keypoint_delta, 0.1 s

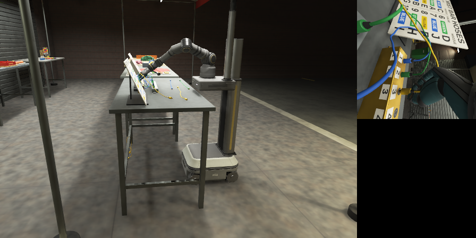R -324 286 1973, -58 79 23, -54 -15 -83, 3, tips 12 28 104, 13 50 105, 5 37 62. Base. Camera 1203, 1 31 95, 100 -2 0

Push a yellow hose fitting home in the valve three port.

R500499499497499496501501504t500503500i500497500m500500499
